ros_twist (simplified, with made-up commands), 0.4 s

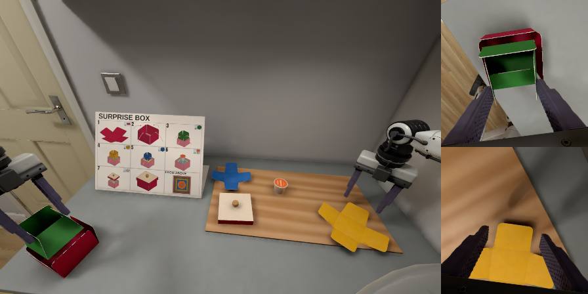R 262 -657 64, 0 0 -100, -96 -26 0, 81. L 590 196 145, -19 -15 -97, 62 -79 0, 69. Base. Camera 147 -44 550, 72 -41 -56, -50 -87 0

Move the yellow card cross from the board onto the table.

right_twist: {linear: {x: -0.003, y: -0.002, z: -0.083}, angular: {x: 0.00, y: 0.00, z: 0.00}}
right_gripper: {position: 0.081}
left_twist: {linear: {x: -0.002, y: -0.003, z: -0.117}, angular: {x: 0.00, y: 0.00, z: 0.00}}
left_gripper: {position: 0.068}
cmd_vel: {linear: {x: 0.000, y: 0.000}, angular: {z: 0.000}}
